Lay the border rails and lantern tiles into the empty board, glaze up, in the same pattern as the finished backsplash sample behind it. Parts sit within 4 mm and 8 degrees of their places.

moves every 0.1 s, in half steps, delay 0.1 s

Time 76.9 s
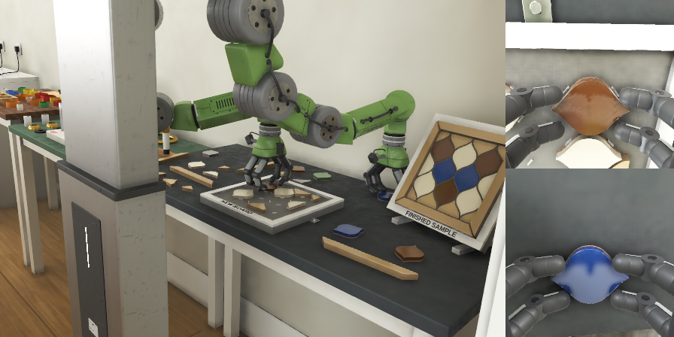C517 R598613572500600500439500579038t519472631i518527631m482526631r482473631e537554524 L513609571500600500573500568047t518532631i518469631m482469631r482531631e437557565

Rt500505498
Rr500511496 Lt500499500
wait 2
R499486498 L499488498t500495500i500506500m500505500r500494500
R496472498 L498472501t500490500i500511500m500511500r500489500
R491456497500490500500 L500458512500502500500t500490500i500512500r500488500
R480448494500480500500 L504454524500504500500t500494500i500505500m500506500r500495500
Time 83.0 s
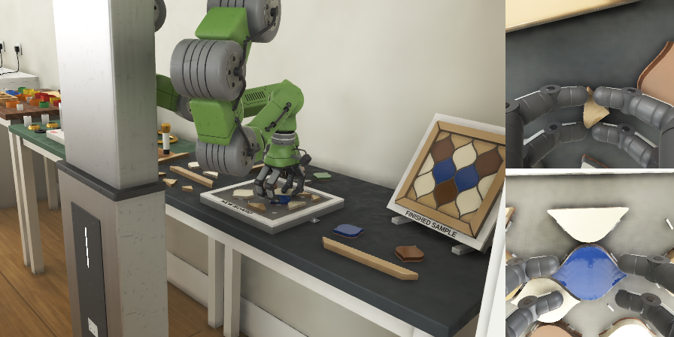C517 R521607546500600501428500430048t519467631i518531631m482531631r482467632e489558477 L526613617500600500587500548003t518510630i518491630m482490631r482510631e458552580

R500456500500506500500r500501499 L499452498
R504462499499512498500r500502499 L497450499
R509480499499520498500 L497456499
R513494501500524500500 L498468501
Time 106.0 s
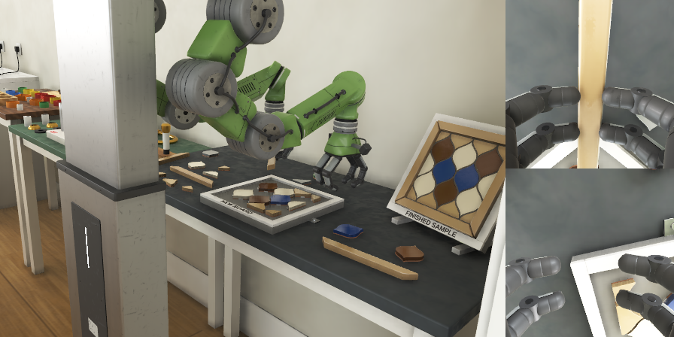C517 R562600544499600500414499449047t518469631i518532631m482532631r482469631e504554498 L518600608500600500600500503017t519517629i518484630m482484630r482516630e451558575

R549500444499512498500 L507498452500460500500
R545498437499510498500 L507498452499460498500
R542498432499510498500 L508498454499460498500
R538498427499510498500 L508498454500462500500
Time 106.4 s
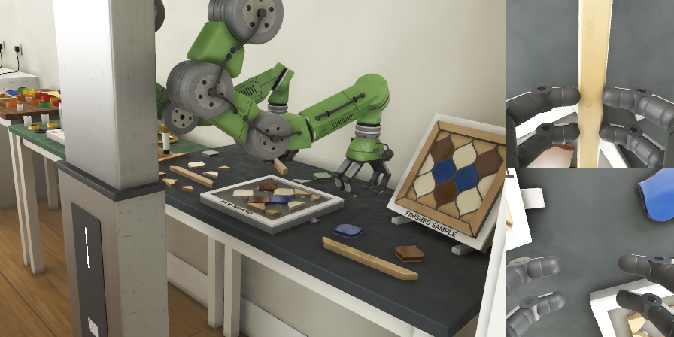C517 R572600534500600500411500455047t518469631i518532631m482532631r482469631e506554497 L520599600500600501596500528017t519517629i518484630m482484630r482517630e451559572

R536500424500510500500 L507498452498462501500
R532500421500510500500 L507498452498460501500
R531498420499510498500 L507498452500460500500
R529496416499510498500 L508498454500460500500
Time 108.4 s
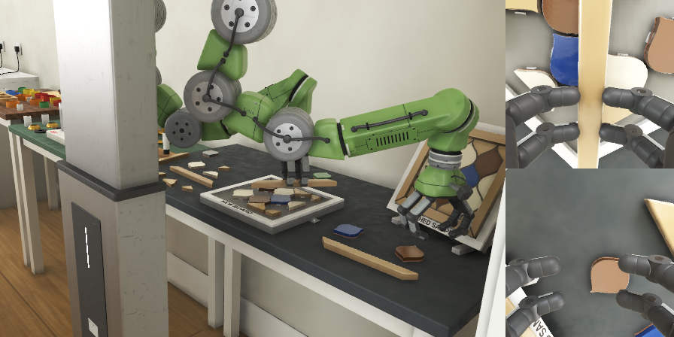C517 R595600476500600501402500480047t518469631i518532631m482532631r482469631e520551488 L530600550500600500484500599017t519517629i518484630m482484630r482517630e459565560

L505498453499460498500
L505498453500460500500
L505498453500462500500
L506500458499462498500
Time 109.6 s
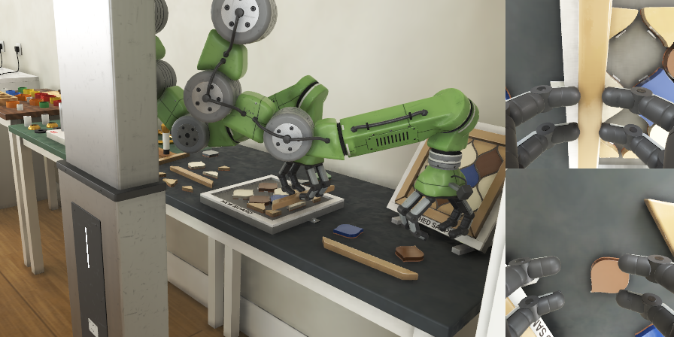C517 R595600476500600501402500480047t518469631i518532631m482532631r482469631e520551488 L533601532500600500432500573017t519517629i518484630m482484630r482516630e464567553

L497498499
hold
hold
R496496501
hold
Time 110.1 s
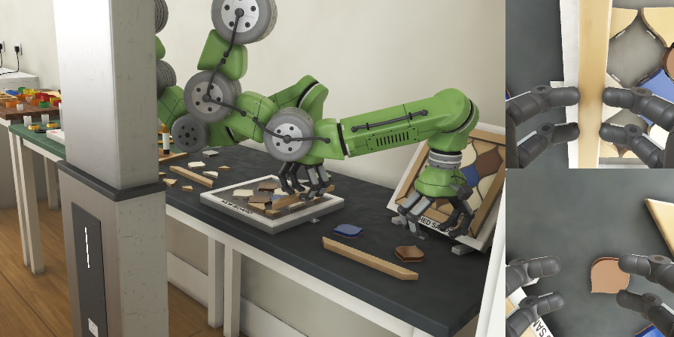C517 R595600476500600501402500480047t518469631i518532631m482532631r482469631e520551488 L533601532500600500432500573017t519517629i518484630m482484630r482516630e464566553

hold
hold
L498502501500498500500
L501506502
L501510502500498500500
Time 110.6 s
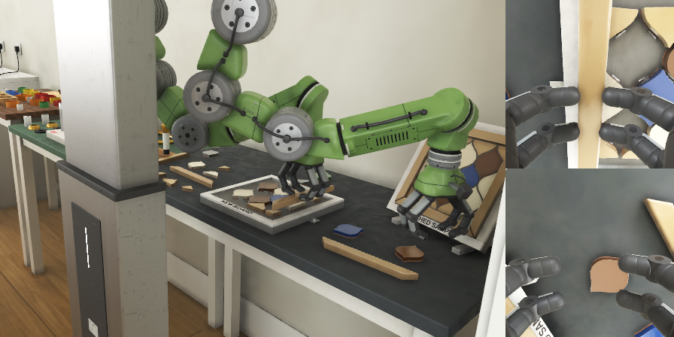C517 R594600476500600501402500480047t518469631i518532631m482532631r482469631e519551488 L533602532500600500431500572017t519517629i518484630m482484630r482516630e464567553

L501512502
L500514500500498500500
L500514500
L497512499
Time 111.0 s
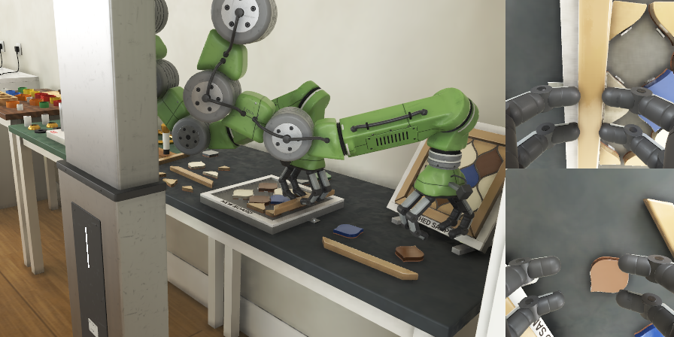C517 R594600476500600501402500480047t518469631i518532631m482532631r482469631e519551488 L534605532500600500430500571017t519517629i518484630m482484630r482516630e465568553

L496508501
L495502503
L493500504
L493504504
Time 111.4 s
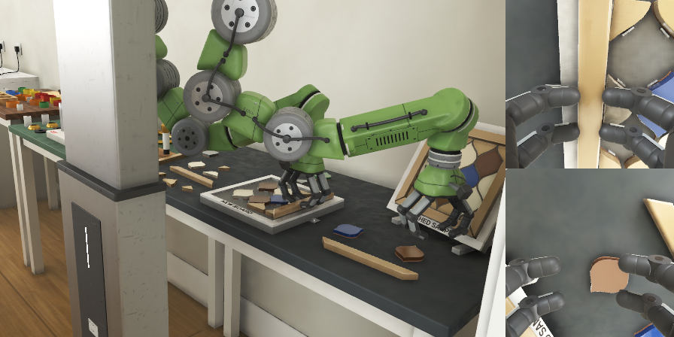C517 R594600476500600501402500480047t518469631i518532631m482532631r482469631e519551488 L534607533500600500430500571017t519517629i518484630m482484630r482516630e464569553

L497506502
L497506499
L499504498
hold
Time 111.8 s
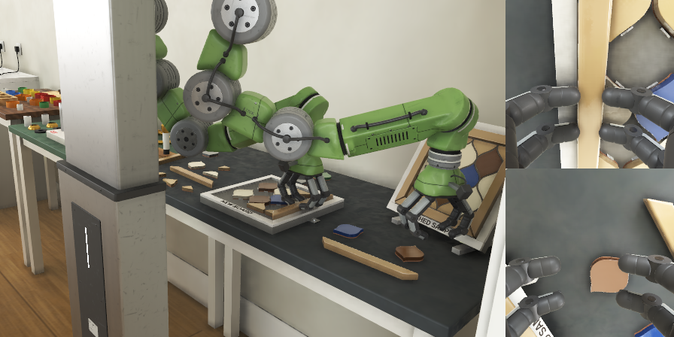C517 R594600476500600501402500480047t518469631i518532631m482532631r482469631e519551488 L534608533500600500430500571017t519517629i518484630m482484630r482516630e463569554

hold
Lt500491494
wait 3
L496498501
L494498502
hold
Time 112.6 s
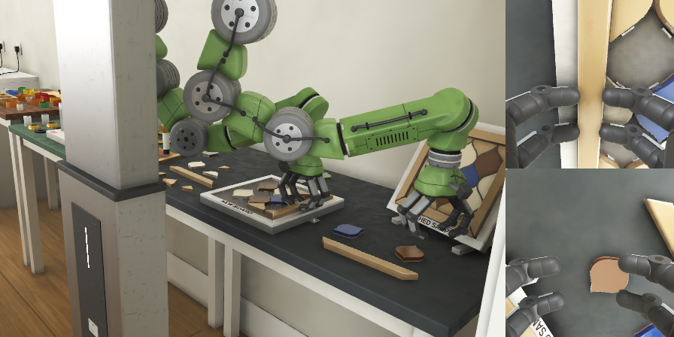C517 R594600476500600501402500480047t518469631i518532631m482532631r482469631e519551488 L534608533500600500430500572017t519517629i518484630m482484630r482516630e463569554

L497500502
hold
hold
R498498501 Lt500495497i500508497m500507497r500492497
Lt500500501i500501500m500501500r500499500
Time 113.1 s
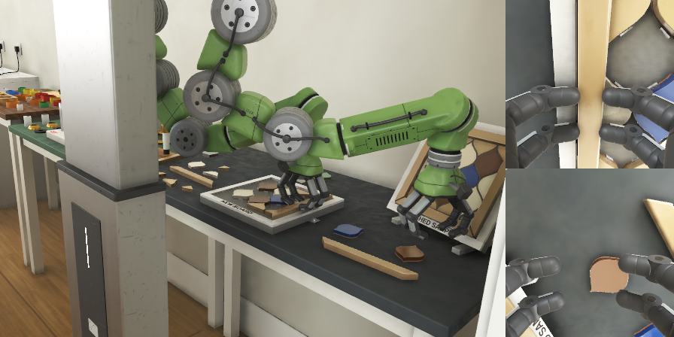C517 R594600476500600501402500480047t518469631i518532631m482532631r482469631e519551488 L533608533500600500430500571017t519517629i518484630m482484630r482516630e463569554

Lt500501500i500499500m500499500r500501500
Lt500502500i500499500m500499500r500502500
Lt500502499i500498499m500499499r500503500
Lt500503499i500498499m500498499r500503500
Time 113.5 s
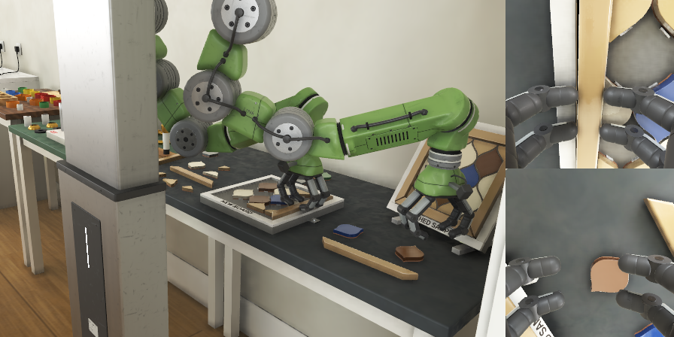C517 R595600476500600501402500480047t518469631i518532631m482532631r482469631e520551488 L534608533500600500430500572020t519519630i518482631m482481631r482517630e463569554

Lt500502500i500498499r500503501
Lr500503501
Lr500503501
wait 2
R497498514 L497486499t499498501i500501501m500501501r500499501
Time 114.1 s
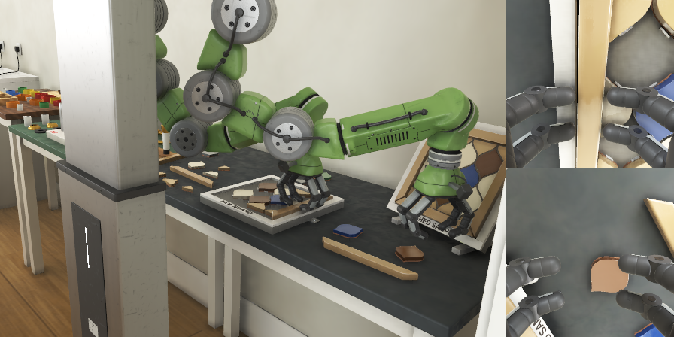C517 R595600476500600501402500480047t518469631i518532631m482532631r482469631e520551488 L534608533500600500430500571025t519521629i518480629m482480630r482520630e463569554

R496498531 L497472502t499497500i500502499m500503499r500497499
R497498547 L497458514499504498500t499495499i500505498m500506498r500493497
R497498554 L498454530500510500500t500495498i500508497m500508496r500491496
R499498542 L496468555500516500500t500501501i500499501m500499501r500501501
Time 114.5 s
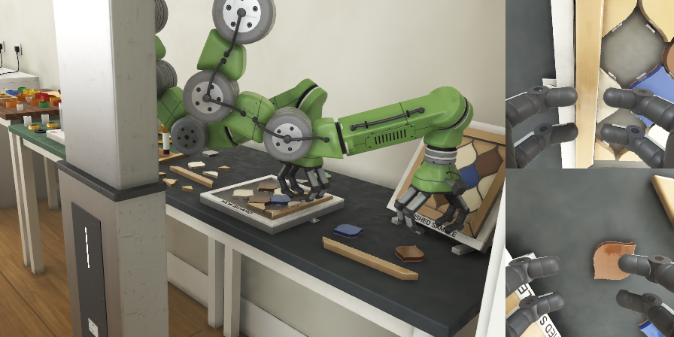C517 R595600483500600500402500480047t518469631i518532631m482532631r482469631e519552489 L533602535500600500432500573018t518517629i518483628m482483629r482517629e464568554

R498498523 L494488578500518500500t500500501i500500501m500500501r500500501
R498496508 L493498595500518500500t500501502i500498503m500498503r500503503
L496500603501520502500t500499500i500501500m500501500r500499500
L495500609503520501500t500497499i500505499m500505499r500495499
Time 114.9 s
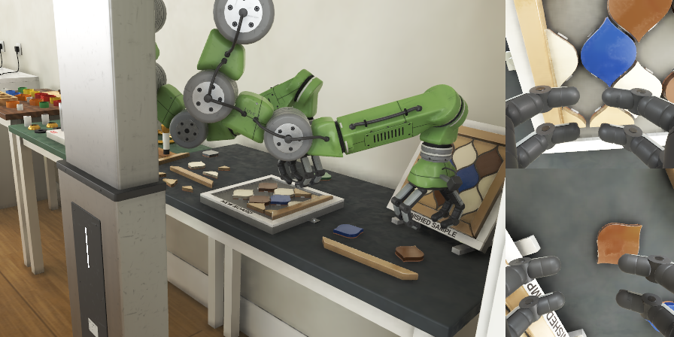C517 R595600488500600500402500480047t518469631i518532631m482532631r482469631e519552491 L533600552500600499442501581017t518517630i518484630m482484630r482516630e461565559

L495500609502520499500t500499501i500500501m500500501r500500501
L495498609500518500500t500500501
L493498610500518500500m500497501
L495498609502520499500
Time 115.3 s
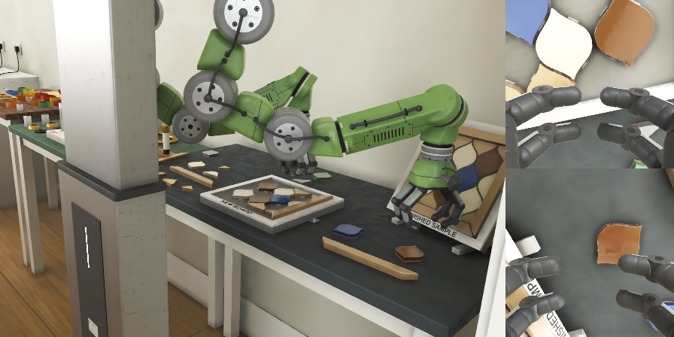C517 R595600488500600501402500480047t518469631i518532631m482532631r482469631e519552491 L532599575500600499454501589015t518516631i518485631m482485631r482515630e460564567

L495500609502520499500i500499500
L495498609503518501500
L495498609503518501500
L495498609502520499500
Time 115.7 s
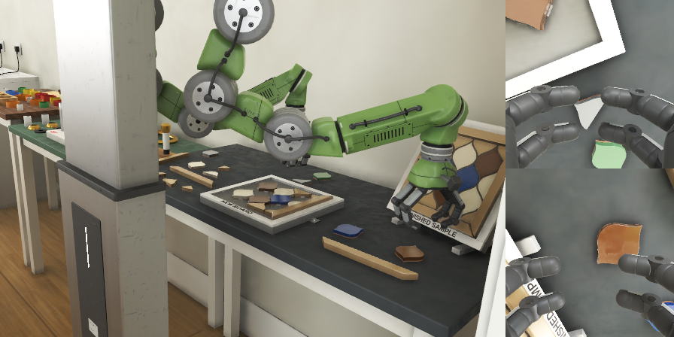C517 R595600488500600501402500480047t518469631i518532631m482532631r482469631e519552491 L531600598500600499467500594017t518516631i518484631m482484630r482516631e462562574

L495498609502520499500
L493498610502520499500
L493498610502520499500
L495498609502518499500
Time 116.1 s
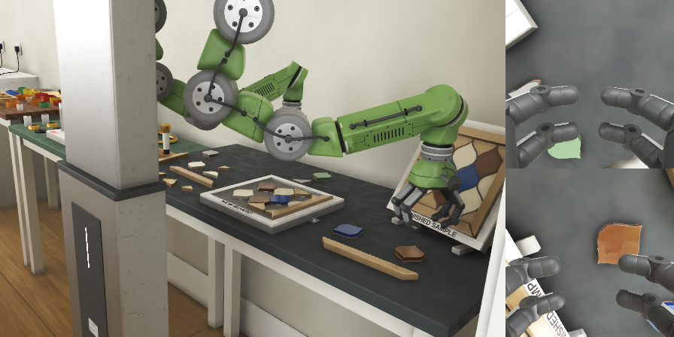C517 R595600488500600501402500480047t518469631i518532631m482532631r482469631e519552491 L531600622500600499481501598017t518516631i518483631m482483630r482516631e466559584

L495498606502518499500
L495498591502518499500
L497498572502516499500
L495498544502512499500
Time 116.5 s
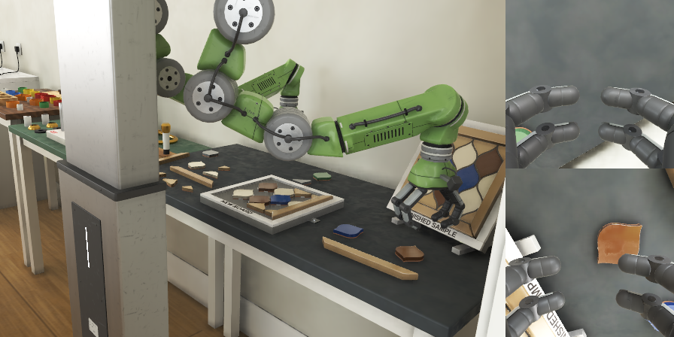C517 R595600488500600501402500480047t518469631i518532631m482532631r482469631e519552491 L530600642500600499495501600017t518516631i518483631m482483630r482516631e470553595

L497498521
L497498507502502499500
hold
hold
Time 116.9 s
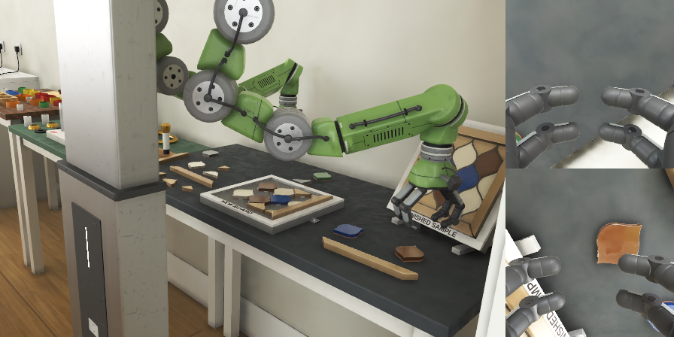C517 R595600488500600501402500480047t518469631i518532631m482532631r482469631e519552491 L530600647500600500499500600017t518516631i518483631m482483630r482516631e471551599

hold
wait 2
B493501500
B481504501
B467506502
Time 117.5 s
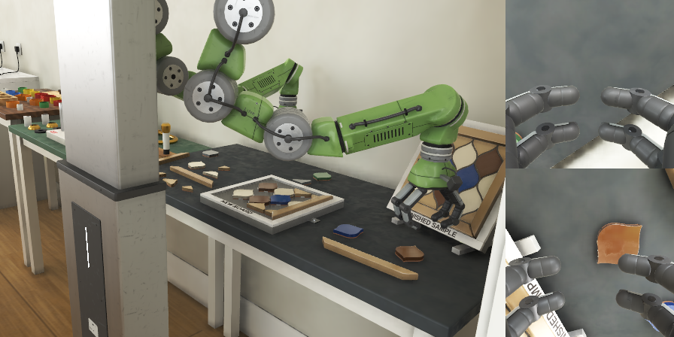C517 R594600488500600500402500480047t518469631i518532631m482532631r482469631e518552490 L530600647500600500499500600017t518516631i518483631m482483630r482516631e470551598

B455508502
R487492494 B446510503
B439512503
B437512503
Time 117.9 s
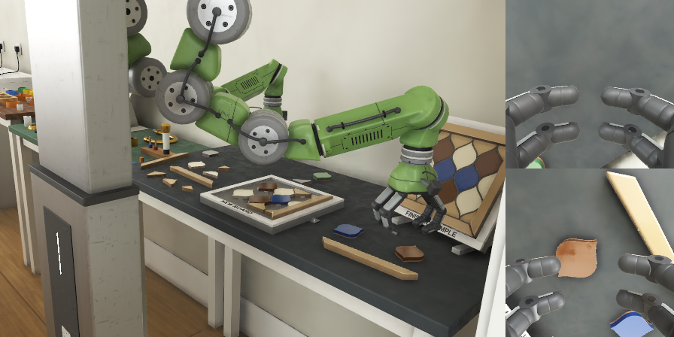C517 R579600479500600500402500479047t518469631i518532631m482532631r482469631e503552481 L514600638500600500498500600017t518516631i518483631m482483630r482516631e454552589

B438511503
B442511503
B448510503
B458508502
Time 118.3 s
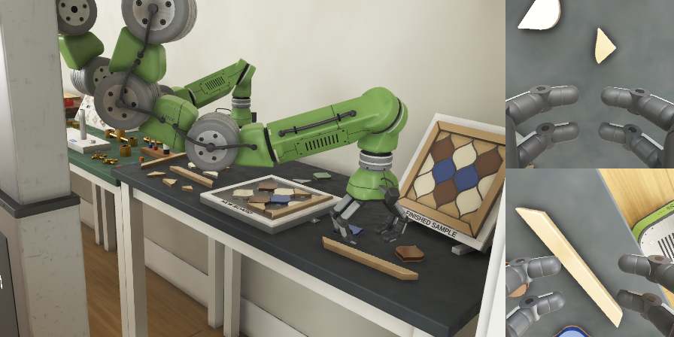C517 R557599466500600501402500479047t518469631i518532631m482532631r482469631e482552468 L490599624500600500497500600017t518516631i518483631m482483630r482516631e432551575

B471505501
B484503500
hold
hold
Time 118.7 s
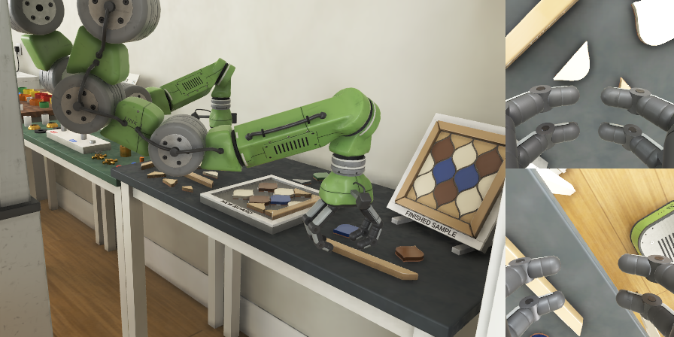C517 R544599458500600501402501478047t518469631i518532631m482532631r482469631e470552460 L477599616501600500497500600017t518516631i518483631m482483630r482516631e420551568

hold
hold
hold
hold
